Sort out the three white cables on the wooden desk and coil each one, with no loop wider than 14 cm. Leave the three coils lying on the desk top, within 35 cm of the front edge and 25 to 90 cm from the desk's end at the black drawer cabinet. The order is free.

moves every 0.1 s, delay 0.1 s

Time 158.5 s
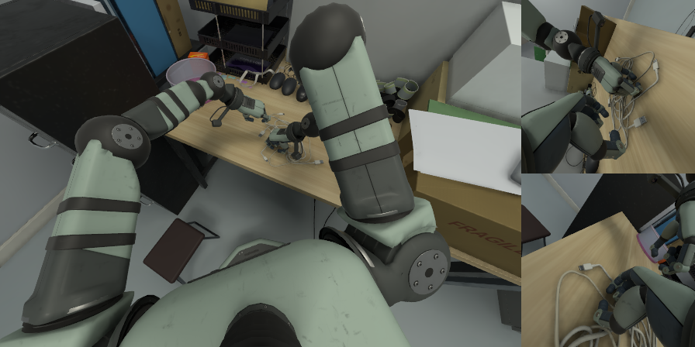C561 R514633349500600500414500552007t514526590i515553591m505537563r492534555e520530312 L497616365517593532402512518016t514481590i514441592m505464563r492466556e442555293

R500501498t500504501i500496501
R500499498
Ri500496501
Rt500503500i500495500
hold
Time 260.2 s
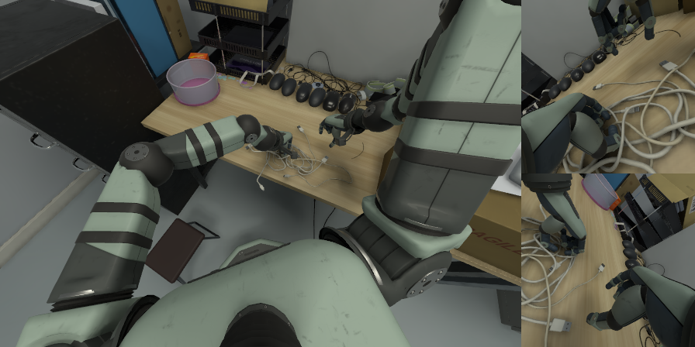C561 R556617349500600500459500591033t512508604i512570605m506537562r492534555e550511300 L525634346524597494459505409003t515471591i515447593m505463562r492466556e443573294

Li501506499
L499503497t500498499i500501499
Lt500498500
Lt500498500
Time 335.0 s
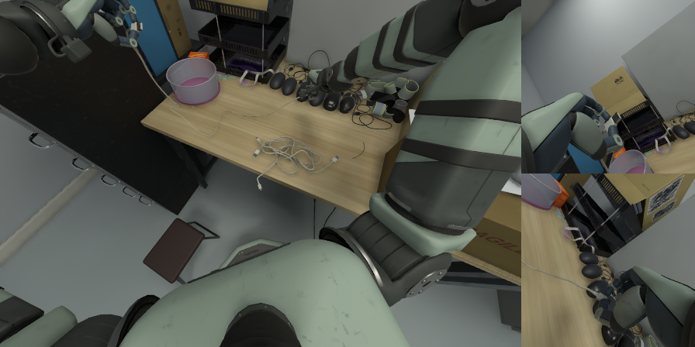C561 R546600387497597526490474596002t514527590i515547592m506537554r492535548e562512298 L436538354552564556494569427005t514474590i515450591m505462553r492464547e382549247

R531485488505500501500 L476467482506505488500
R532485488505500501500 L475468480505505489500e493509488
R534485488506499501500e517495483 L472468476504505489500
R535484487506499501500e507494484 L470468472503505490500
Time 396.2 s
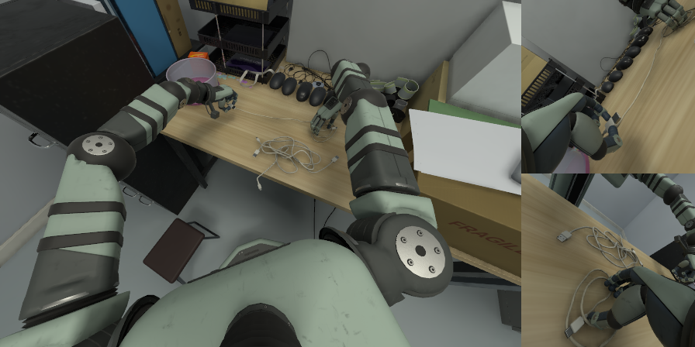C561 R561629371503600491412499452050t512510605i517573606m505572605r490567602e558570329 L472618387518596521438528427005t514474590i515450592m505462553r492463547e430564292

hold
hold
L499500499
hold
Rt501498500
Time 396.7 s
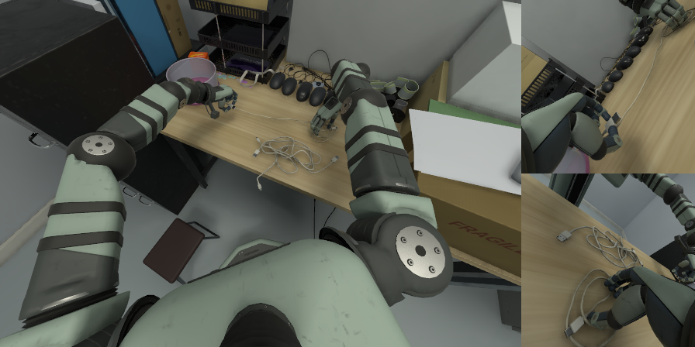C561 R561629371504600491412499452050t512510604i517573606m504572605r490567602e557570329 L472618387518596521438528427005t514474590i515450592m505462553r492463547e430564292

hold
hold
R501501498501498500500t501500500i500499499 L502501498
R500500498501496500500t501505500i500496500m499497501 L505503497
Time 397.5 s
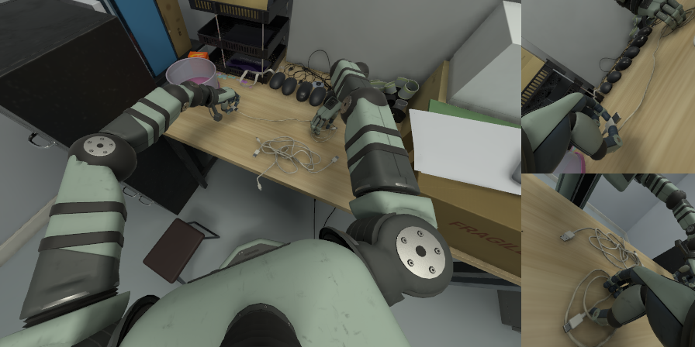C561 R561629371504600492416499446034t513520603i517565605m503567605r490566602e557568329 L474620386519596522438529427005t514474590i515450592m505462553r492463547e430565292

R499481499500485500500t500491502i500502501m500500501r500501500
R499480498500479500500t499487502i500505501m500504501r500505500
R500486498500466501500
R500494499500463501500m500503500
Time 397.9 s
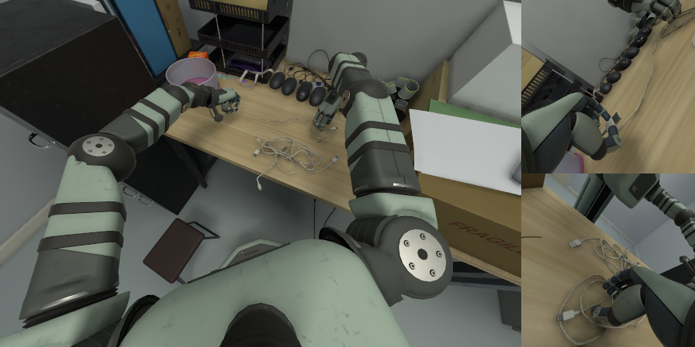C561 R562621371506600494433499426040t513514605i517567605m504566606r490567602e553562329 L474620386519596522438529427005t514474590i515450592m505462553r492463547e429565292

R499498499500478500500
R499499498
hold
hold
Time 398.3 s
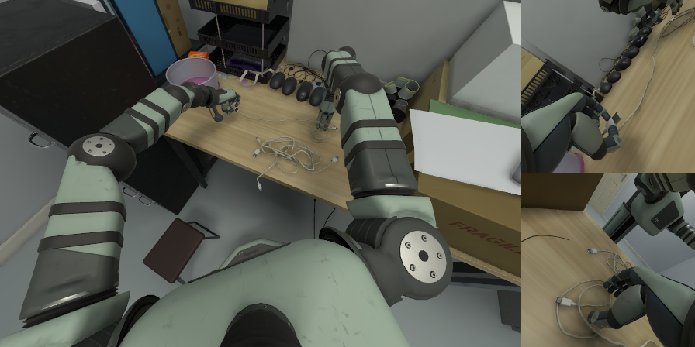C561 R562621371508600495457499410046t512510605i517568606m504568605r490569602e550561329 L474620386519596522438529427005t514474590i515450592m505462553r492463547e430565291

R500499498500478500500t501498500i500502500m500502500r500502500
R500499499500456500500t501495500i500505500m500505500r500505500
R498498500500447500500t500491500i500508500m500508500r500509500
R498498500500447501500t500491500i500509500m500509500r500509500
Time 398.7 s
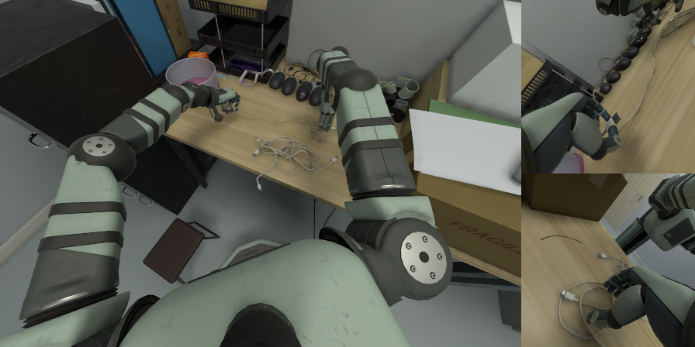C561 R562621372509600499496499400051t513508605i518571606m504571606r490572602e541555327 L474620386519596522438529427005t514474590i515450592m505462553r492463547e429565291

R499499500500447501500
R500499500501447500500
R499498500501447500500 Lt502493497
R498498500501447500500
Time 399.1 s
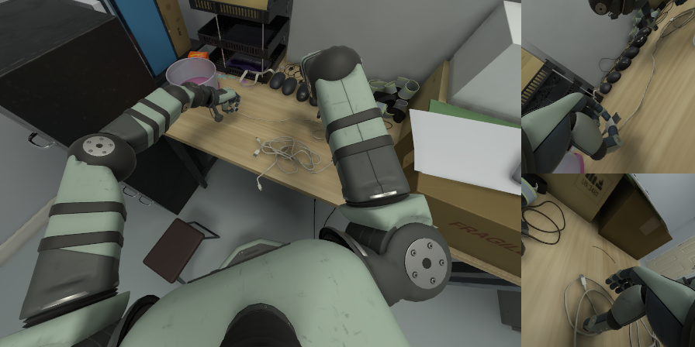C561 R562621373507600505569499427066t513500605i518579606m504579605r490579602e525542320 L475620386519596522438529427005t514474590i515450592m505462553r492463547e430565291

R498499499500447500500
R498499499500448500500e469485476
R498499499501447501500e482483479
R498499499501447501500e505475485
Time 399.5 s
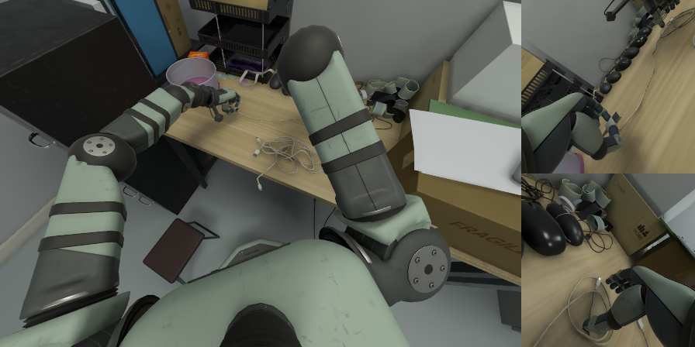C561 R561621373501600508600499498067t513500605i518579606m504579605r490579602e513533309 L475620386519596522438529427005t515474590i515450592m505462553r492463547e430565292

R499499499501447500500e519474491
R499499499501446500500
R499499499501446500500
R499498499501447501500
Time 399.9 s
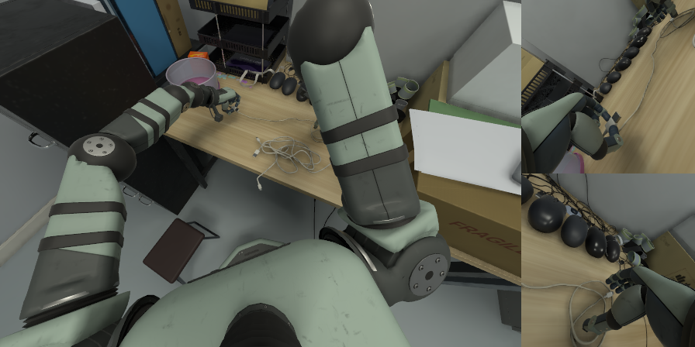C561 R560621373494600506572500569067t513500605i518579606m504579605r490579602e522523307 L475620386519596522438529427005t516474590i515450592m505462553r492463547e430565292

R499498498501447501500
R500499498501447501500
R501499499501447500500
R502499499501446500500
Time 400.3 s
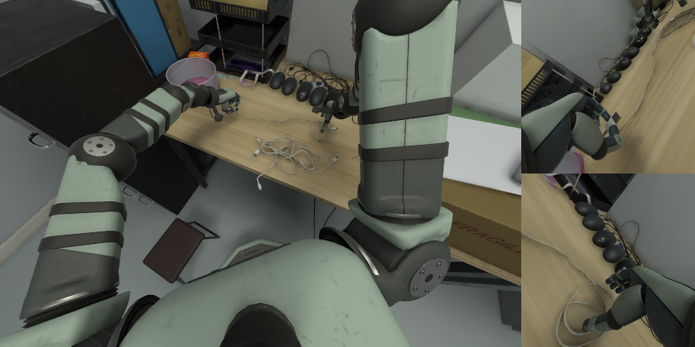C561 R560621372491600501512500599067t513500605i518579606m504579605r490579602e539520309 L474620386519596522438529427005t516474590i515450592m505462553r492463547e430565292

R501499499500445501500
R502499498500446501500
R502499498500446501500
R502500497500447501500
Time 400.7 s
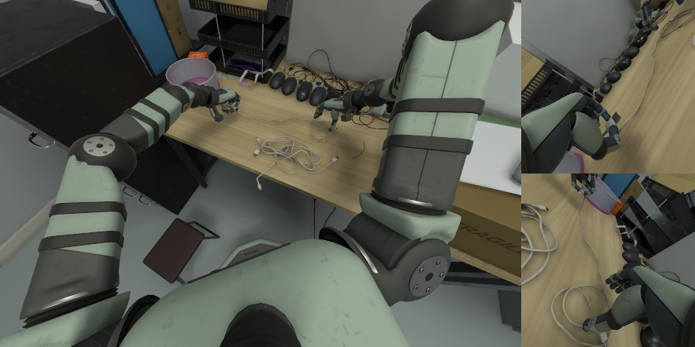C561 R560621372493600494430499572067t513500605i518579606m504579605r490579602e564532316 L474620386519596522438529427005t516474590i515450592m505462553r492463547e429565292

R502501497500451500500e536544512
R502501497501456500500e536545507
R502500498501462500500
R503500498501469500500e523541502
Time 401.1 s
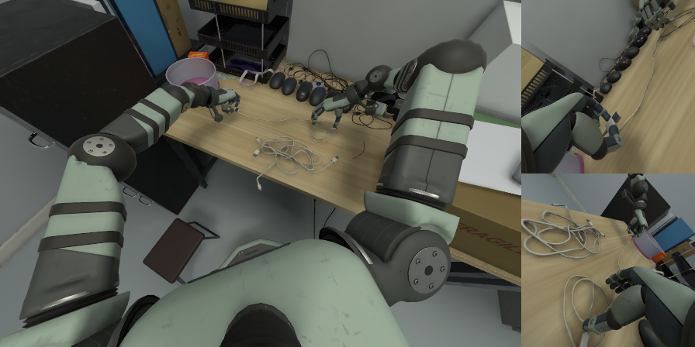C561 R561622371498600491400499509067t513500605i518579606m504579605r490579602e577550320 L474620386519596522438529427005t516474590i515450592m505462553r492463547e429565291

R502500499501475500500
R500499498500478500500
R500499498500487499500 L499499498t499493497i501507496
hold
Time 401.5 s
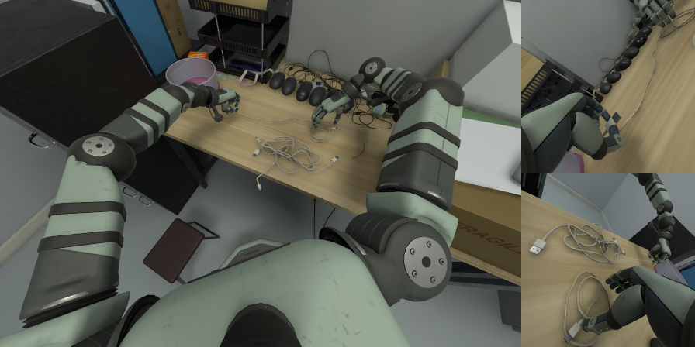C561 R563622371501600491404499473067t513500605i518579606m504579605r490579602e581560320 L474620386519596522438529427005t516474590i515450592m505462553r492463547e429565292

hold
R498499497500500500500
hold
hold
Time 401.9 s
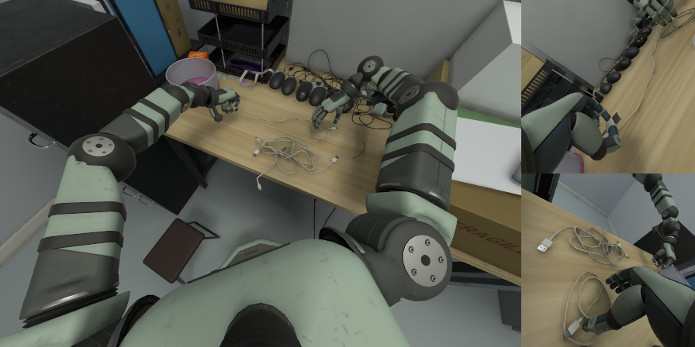C561 R562622371502600491404499472067t513500605i518579606m504579605r490579602e581560321 L474620386519596522438529427005t514474590i515450592m505462553r492463547e429565292

Re499491499
Re498484497
R499498498e499485497
Re500488497
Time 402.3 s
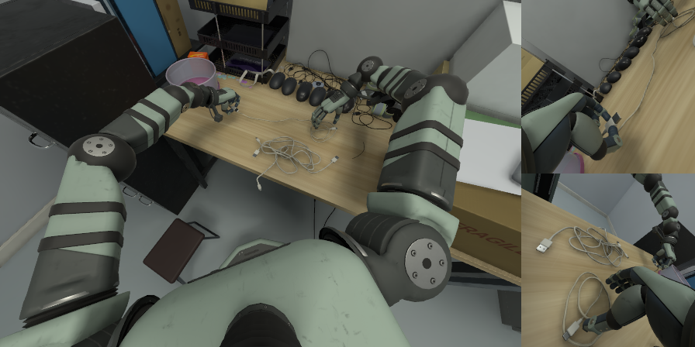C561 R562622371502600491404499472067t513500605i518579606m504579605r490579602e581554319 L474620386519596522438529427005t514474590i515450592m505462553r492463547e429565292

Re500489497
hold
Re499493498
hold
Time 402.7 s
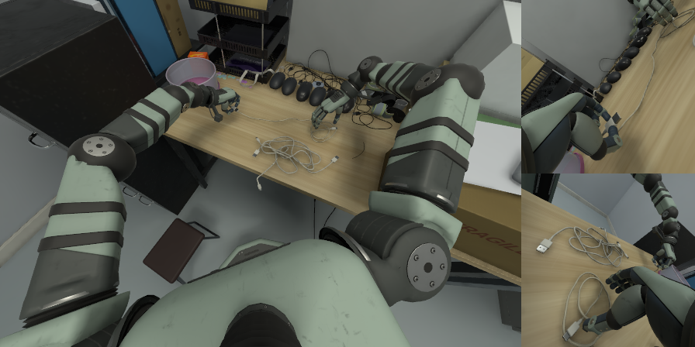C561 R562622371501600491404499472067t513500605i518579606m504579605r490579602e581551318 L474620386519596522438529427005t514474590i515450592m505462553r492463547e429565292

Re499494498
R500499499
R500499498500499499500
R501500498500493499500
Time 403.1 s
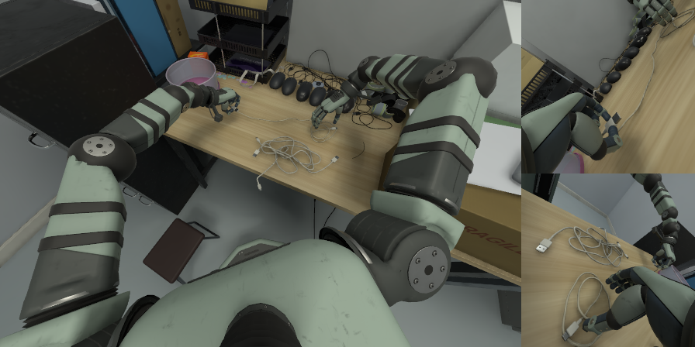C561 R562622371501600491404499472067t513500605i518579606m504579605r490579602e581548317 L474620386519596522438529427005t514474590i515450592m505462553r492463547e429565292

R501501498500487500500
R501501498500484500500
R500501498500484500500
R500501498500484500500
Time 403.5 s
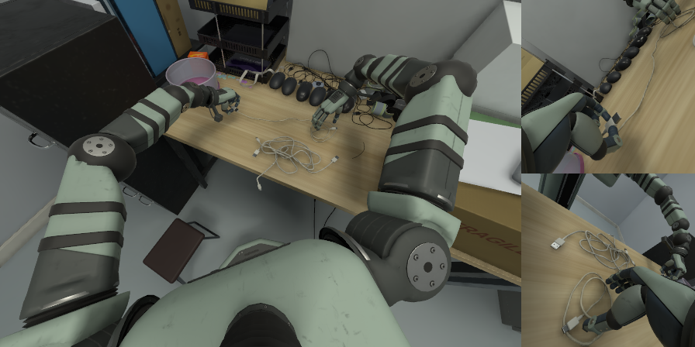C561 R563623371503600491412498452067t513500605i518579606m504579605r490579602e577551320 L474620386519596522438529427005t514474590i515450592m505462553r492463547e429565291

R500501498501484500500
R501501498501484500500
R501501498500484500500
R501501498500484500500
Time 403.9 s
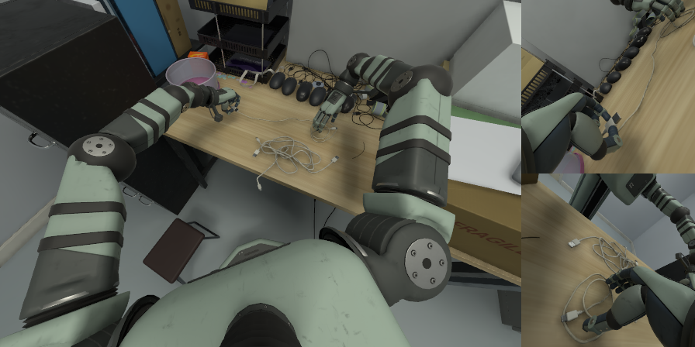C561 R563624371505600493424499435067t513500605i518579606m504579605r490579602e573554323 L474620386519596522438529427005t514474590i515450592m505462553r492463547e429565292

R500502498500485500500e486510507
R500505498500490500500
R499509498
R500511498
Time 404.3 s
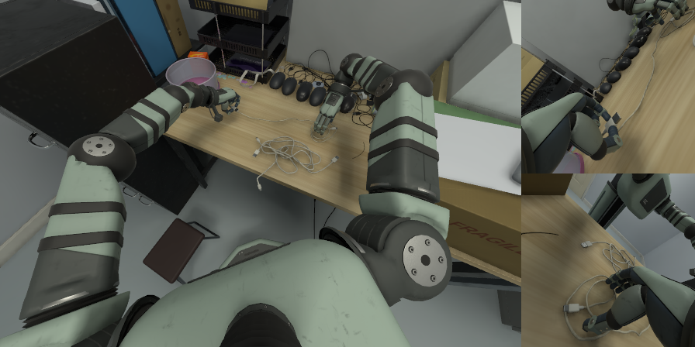C561 R564626371505600493437498422067t513500605i518579606m504579605r490579602e569558325 L474620386519596522438529427005t514474590i515450592m505462553r492463547e429565292

R500510498
R499506497
hold
hold
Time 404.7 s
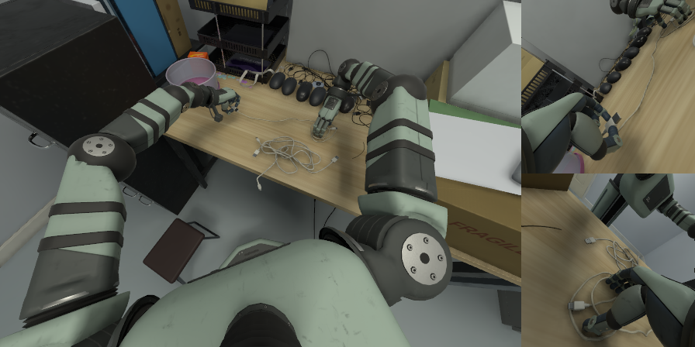C561 R564629371505600493437498422067t513499605i518579606m504578605r490579602e569560326 L474620386519596522438529427005t514474590i515450592m505462553r492463547e429565292

hold
R499500498500510499500m499502500
R499500498500519499500 L501500498501500500500
R499500498500522500500t500500499 L502500499
R498500498500523500500 L502500499501500499500
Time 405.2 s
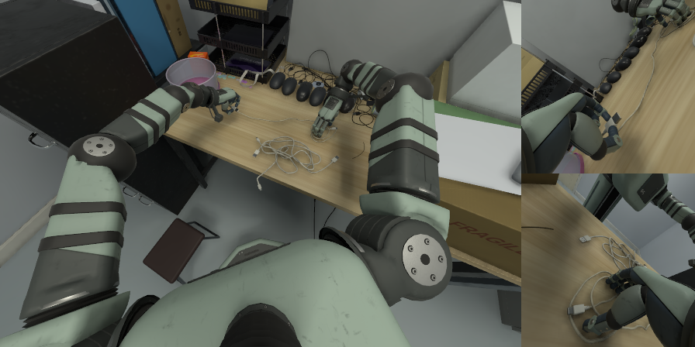C561 R563629371505600492425498434068t512499605i518579606m503580605r490579602e573557324 L475620386519596522438530427005t514474590i515450592m505462553r492463547e429565292

R498499498500523499500t501503500i500499500m500498500r500497500 L502500499
R499499498500523499500t501508501i500495500m500496500r500494500 L502500499
R499499498500523500500t500500501i500500499m500499501r500501500 L504500498501500500500
R498499499501523500500t500498500i500501500 L505501498502500499500
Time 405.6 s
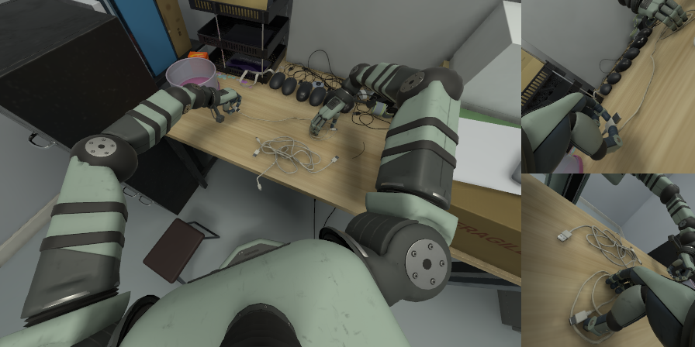C561 R563629371502600491407499463062t512503605i517576606m503578605r490576602e580552319 L476620386520595523439531427005t514474590i515450592m505462553r492463547e430566292

R498498498501523500500t500496500i500503500r500504500 L507500497
R498498498500524500500m500501500 L507500497
R498498499500531500500 L509500497501500499500
R497498500500540500500 L509501497502499498500
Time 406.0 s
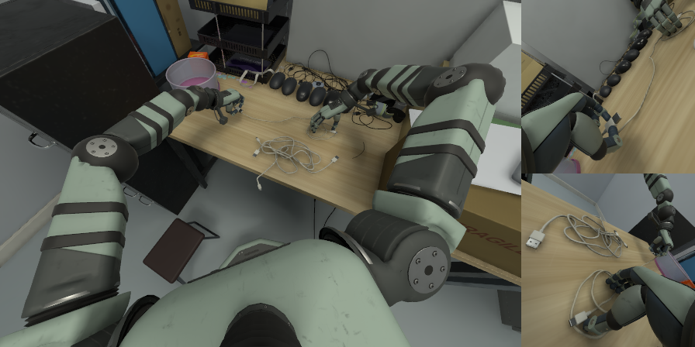C561 R562629371499600491400499498067t512499605i518579605m504579606r490580602e589548312 L479621386521595525439532428005t514474590i515450592m505462553r492463547e430566292

R496498499500544500500e531496472 L509500496502499498500
R496497499501544500500e530501472 L510500496502499499500
R496497500501544499500e524504476 L511500496502500499500
R497498501500544499500 L512501496502500498500
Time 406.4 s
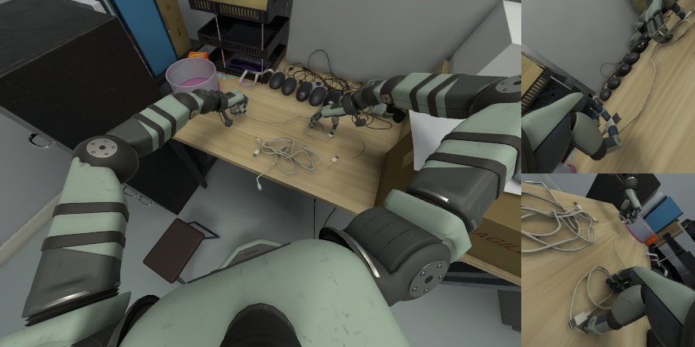C561 R560629371493600493419498558068t512499605i517579605m504579605r490580602e601547300 L483621385522593528441536428005t514474590i515450592m505462553r492463547e430567292

R497499501500544500500 L511501497502499498500
R497499501501544500500 L511500497502499499500
R498499501501545500500 L512500496502500499500
R498498501501544500500 L513500496502500498500
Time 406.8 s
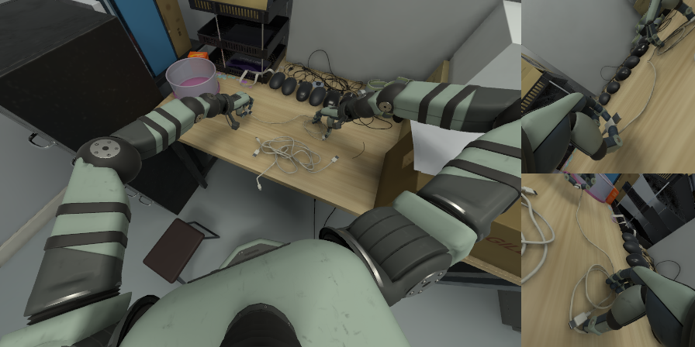C561 R559629372491600498471499596068t512499605i517579605m504579605r490580602e603546298 L489622384524592530442539429005t514474590i515450592m505462553r492463547e430568292

R497499501500544500500 L513500496502499498500
R497499501500544500500 L513500496
R497500501500544500500e448485534 L513501496502500499500
R497500501500545500500 L513501496502500498500
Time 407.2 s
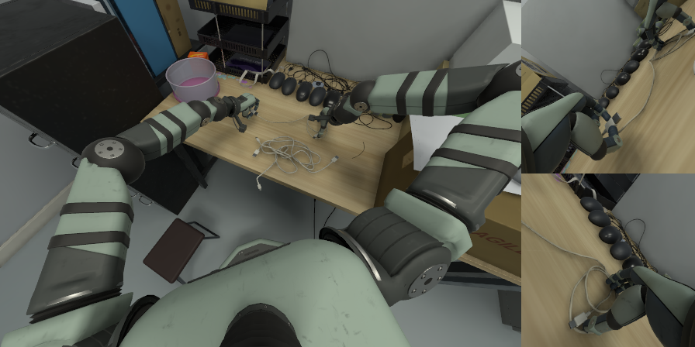C561 R558629373492600503528499596068t512499605i517579605m504579605r490580602e591539306 L494622384526591532443541429005t514474590i515450592m505462553r492463547e432568292

R498500500500545500500 L514500496502500498500
R499500500500545500500 L513499496502499499500
R500501499500545500500m499499500e446508521 L514500496502499499500
R500501499500545500500e442507516 L513500496502499498500
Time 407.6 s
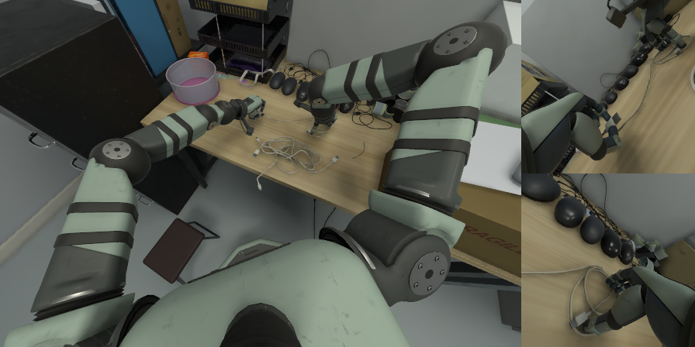C561 R558629374497600508585499552068t512499605i517579605m504580605r490580602e563538320 L501623382528589535445545430005t514474590i515450592m505462553r492463547e435570293

R501502499500545500500e440509512 L512500496
R501502499499545500500m498499500e443516509 L511500496502500499500
R501502498499545500500e448525507 L512500497502500499500
R501502498500545500500e453535507 L512500497502499499500
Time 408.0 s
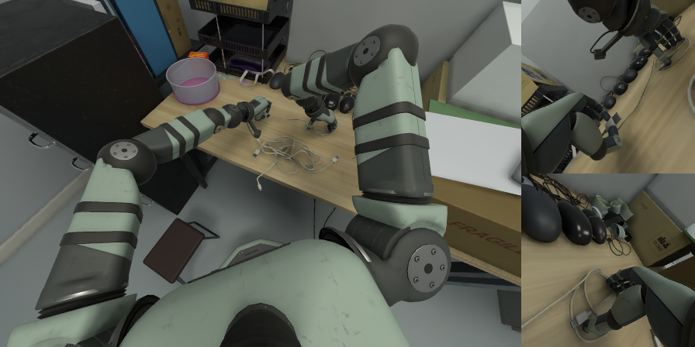C561 R559629374503600508599498489068t512499605i517579605m504580605r490580602e540543324 L506623381529588538446548431005t514474590i515450592m505462553r492463547e437571293

R501501498500543500500e461544506 L511500497502499499500
R501502498500541501500t501501500m498498501e472549506 L511500496502500498500
R500502499500542501500t502501500e485552506 L512500497
R499501498500543501500m498498501 L512500497502499499500
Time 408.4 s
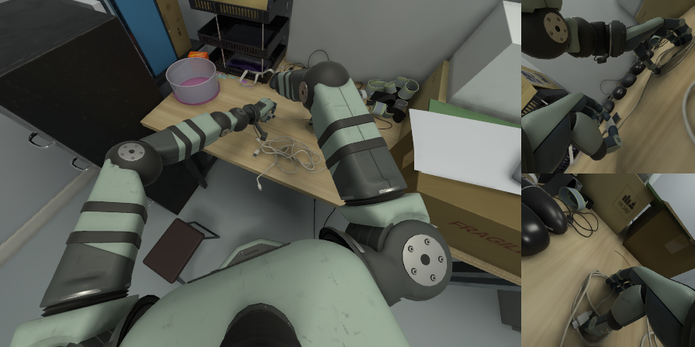C561 R559629374507600506573499432068t511499605i517579605m504580605r490580602e527561326 L511623380531586540448551432005t514474590i515450592m505462553r492463547e439572294

R498501497500544501500m497497501e520535506 L512500497502499499500
R500502497500545501500e533520509 L511500497502499499500
R501501496500546500500e538514507 L511500497502499499500
R501501496500545500500t502501500m496496501e538511506 L511500497502499498500
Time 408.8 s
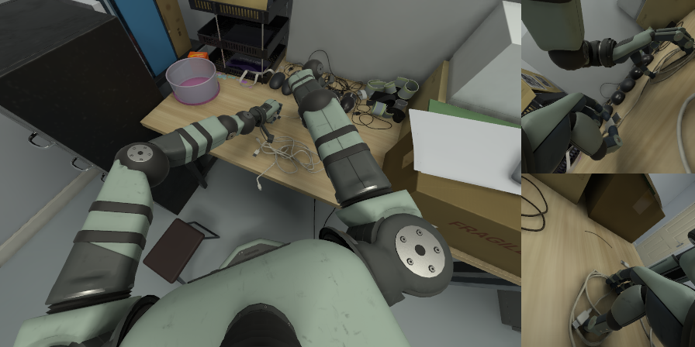C561 R558629374509600501526499403068t512499605i517579605m505581605r490580602e534570328 L516623380532585542449553432005t514474590i515450592m505462553r492463547e441574294

R501501497501545500500e535505503 L511499497
R501501498502545500500e531501502 L511500497502500499500
R501501498502545500500 L511500497502500499500
R500501498501544500500e522500499 L511501497502499499500
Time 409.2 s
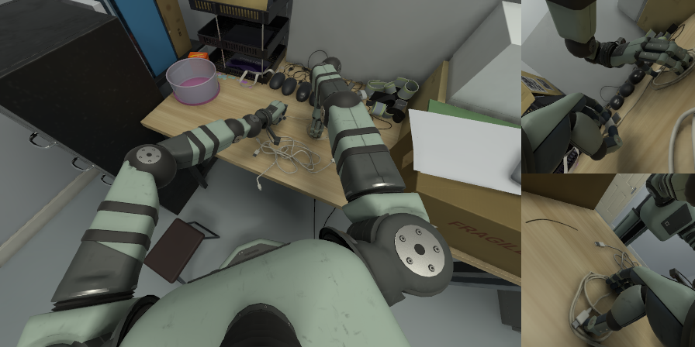C561 R558629373508600494461498408067t513500604i517579605m503580605r490580602e547571330 L521624379533583545450556433005t514474590i515450592m505462553r492463547e444575294

R500501498501531500500 L507500498501499499500t502493497
R501501499m497497501 L502499499
Rm498497501
R502501500501501499500t499500500
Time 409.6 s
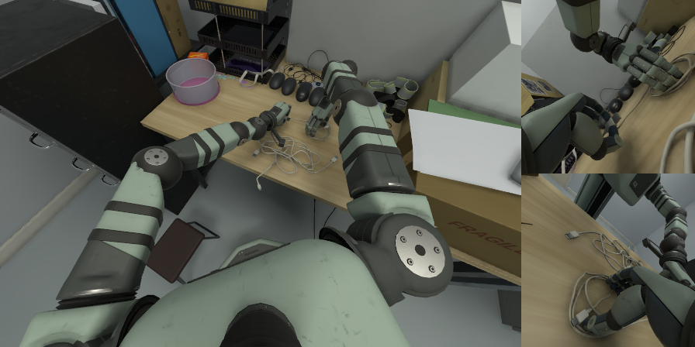C561 R557629372504600491426497433067t514500604i517579605m503579605r490580602e553570330 L524624379533582546452557434005t515474590i515450591m505462553r492463547e446576294

hold
hold
hold
hold
